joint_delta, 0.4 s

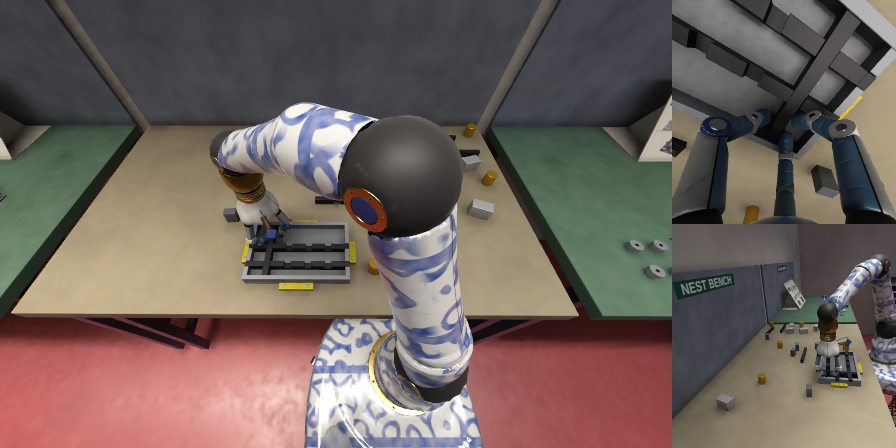R joints -44 18 4 102 -2 61 -40, 352 320 889, -1 -2 -100, 0 100 -2, 23, tips 0 -25 146, 14 10 144, -12 10 144. Torso joints 403. Base. Head 0 55. Camera 12 151 1416, 57 0 -82, 0 -100 0

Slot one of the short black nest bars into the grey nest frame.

R500502500498500501500519t500499500i513504503m480505504 B500500500 E499500
